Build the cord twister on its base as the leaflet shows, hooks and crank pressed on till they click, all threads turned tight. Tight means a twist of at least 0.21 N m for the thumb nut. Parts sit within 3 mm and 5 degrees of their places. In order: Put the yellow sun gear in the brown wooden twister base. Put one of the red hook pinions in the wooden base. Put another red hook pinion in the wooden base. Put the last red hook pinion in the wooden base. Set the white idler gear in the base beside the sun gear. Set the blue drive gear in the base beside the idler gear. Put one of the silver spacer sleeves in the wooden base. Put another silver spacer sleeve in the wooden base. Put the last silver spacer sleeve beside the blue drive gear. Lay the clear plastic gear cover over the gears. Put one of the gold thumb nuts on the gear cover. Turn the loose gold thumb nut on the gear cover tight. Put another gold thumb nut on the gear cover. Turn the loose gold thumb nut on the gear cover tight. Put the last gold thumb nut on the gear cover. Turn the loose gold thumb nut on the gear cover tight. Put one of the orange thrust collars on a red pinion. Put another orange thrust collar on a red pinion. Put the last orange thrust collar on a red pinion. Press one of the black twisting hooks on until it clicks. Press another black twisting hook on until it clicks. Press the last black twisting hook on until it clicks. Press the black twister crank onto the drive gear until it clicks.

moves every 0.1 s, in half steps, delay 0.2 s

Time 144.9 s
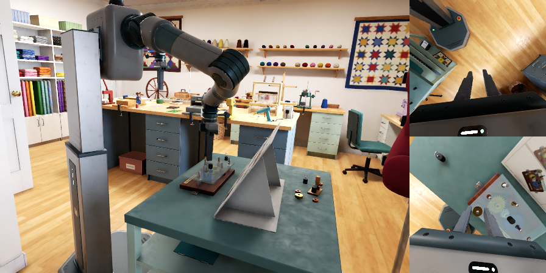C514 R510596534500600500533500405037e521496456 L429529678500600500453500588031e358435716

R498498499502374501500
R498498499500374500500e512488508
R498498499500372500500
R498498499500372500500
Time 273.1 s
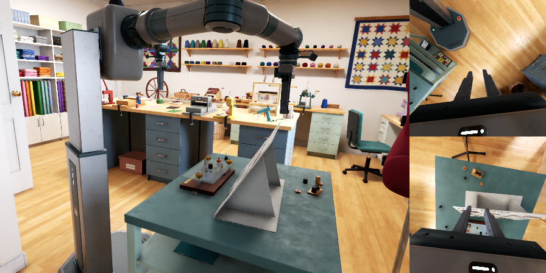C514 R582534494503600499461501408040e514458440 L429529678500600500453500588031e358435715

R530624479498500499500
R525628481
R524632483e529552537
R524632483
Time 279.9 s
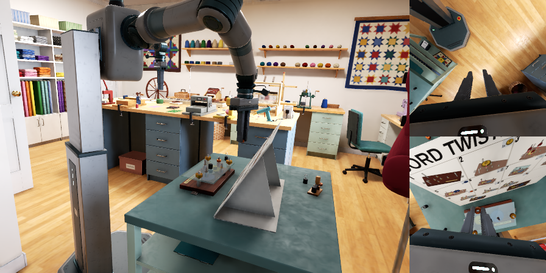C514 R541568504500600499427500432018e511458438 L429529678500600500453500588031e358435715

R438572521500512500500
R452558516501508498500
R466548510501506498500
R479528505
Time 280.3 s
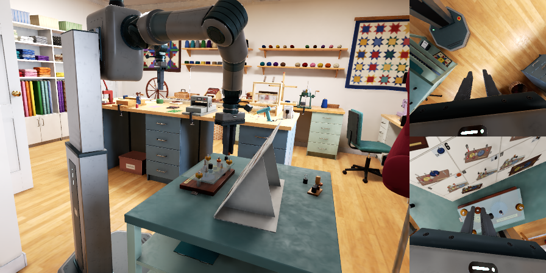C514 R529583509500600500421500438018e515466441 L429529678500600500453500588031e358435715

R490512502500502500500
hold
hold
hold
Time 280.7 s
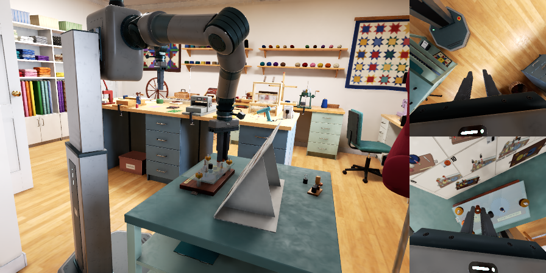C514 R525590510500600500420500440018e516470443 L429529678500600500453500588031e358435715

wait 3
R498502499
R498506499
R498510499
R498510499
R498508499
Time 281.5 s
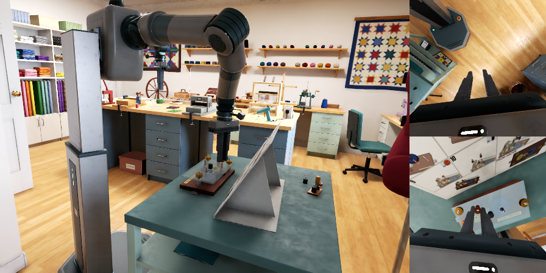C514 R525590510500600500420500441018e517471443 L429529678500600500453500588031e358435715

R498508499
R497506501
R497506501
hold
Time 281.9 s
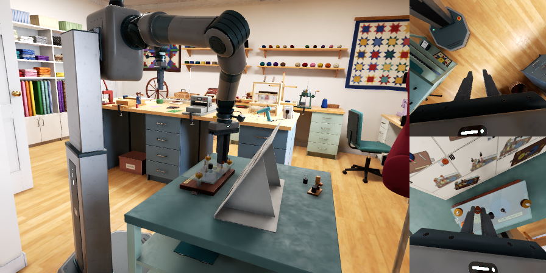C514 R525592510500600500420500441018e517472444 L429529678500600500453500588031e358435715

hold
hold
R498506499
R498516499
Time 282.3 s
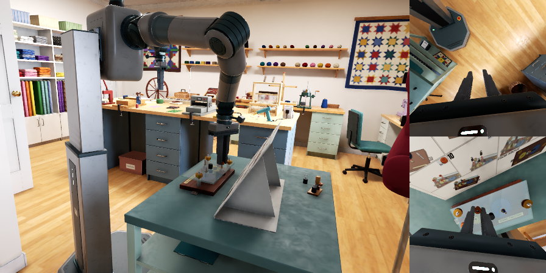C514 R525593510500600500420500441018e517473444 L429529678500600500453500588031e358435715

R498520499
R497520501e508512511
hold
R498504499500500500515
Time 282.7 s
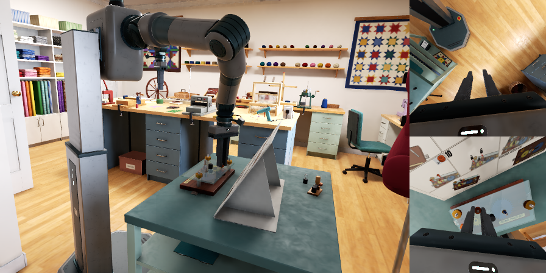C514 R525596510500600500420500441018e518474445 L429529678500600500453500588031e358435715

hold
hold
hold
hold
hold
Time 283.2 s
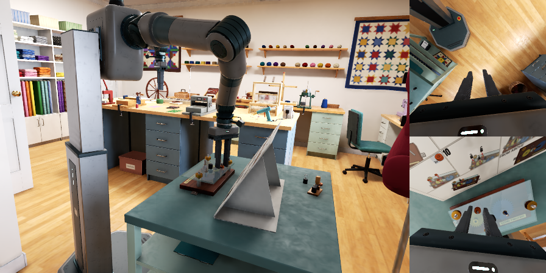C514 R525597510500600500420500441033e518475446 L429529678500600500453500588031e358435715

R499478502500492500500 L503518504500502500500
R497460505500480500500 L507538508500504500500
R499448511500460500500 L510554512498506499500
R499450515500442500500 L509560513498506499500
R501454521500426500500 L509558513501506498500e515542510
R498456521500416500500 L509552513e513548509
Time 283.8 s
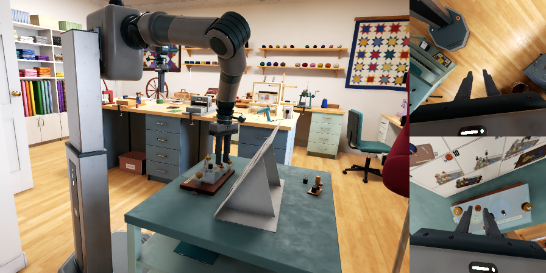C514 R525592511500600500427500432033e518472444 L431534679500600500455500589031e360438716

R500458522500410500500 L507534508501502498500e508538506
R500458522500408500500
R500458522500408500500
R499458520500408500500
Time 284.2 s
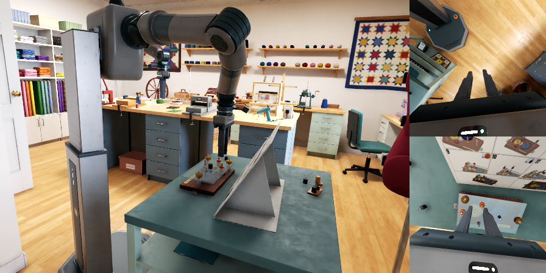C514 R525584515500600500467500405033e518470444 L433544682500600500457500590031e362445718

R500458522500408500500
R500458522500408500500
R499458524500408500500
R499458524500408500500
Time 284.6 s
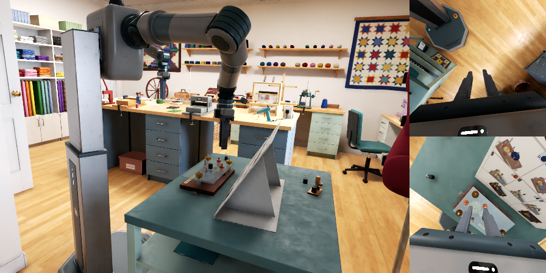C514 R526577519500600500523500403033e518469444 L433544682500600500457500591031e362446718

R500458522500408500500
R500458522500406500500
R500458522502406501500
R499458524500408500500
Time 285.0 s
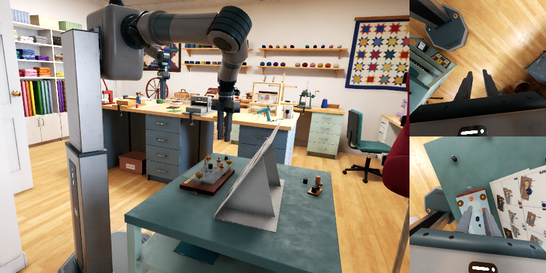C514 R526570523500600500572500431033e519469445 L433544682500600500457500590031e362446718

R500460522500408500500
R499460524500408500500
R500458522500408500500
R500458522500408500500
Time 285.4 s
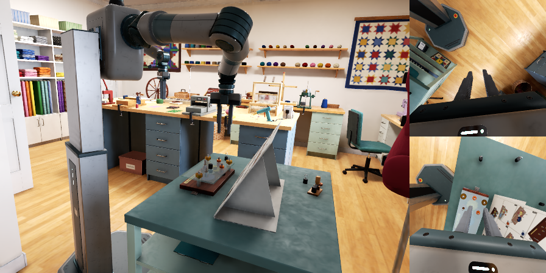C514 R526562527500600500598500481033e520469446 L433544682500600500457500590031e362446718

R500458522500408500500
R498458521499408502500e517502520
R500458522500408500500e517498520
R499458524500408500500
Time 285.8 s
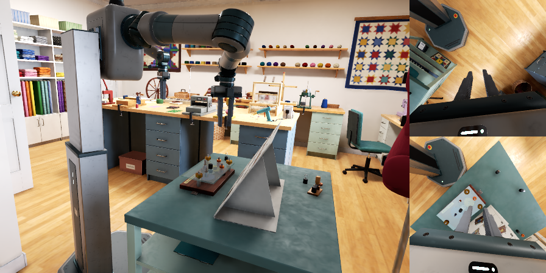C514 R527555531500600500593500537033e521469448 L433544682500600500457500590031e362446718

R499458524500408500500
R500458522500408500500
R500458522500408500500
R500460522500406500500
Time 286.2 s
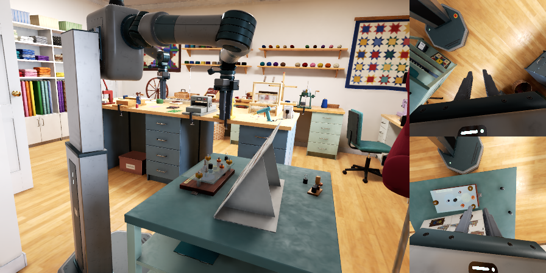C514 R527548536500600500558500581033e524469451 L433544682500600500457500590031e362446718

R500458522500406500500
R500458522500408500500
R500458522500408500500
R498460521498410499500
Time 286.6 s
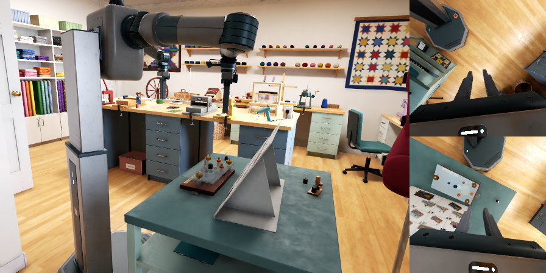C514 R527541540500600500504500600033e527469454 L433544682500600500457500590031e362446718

R498462521498414499500
R499464520500422500500
R501468516500432500500e516494526
R500474513500444500500
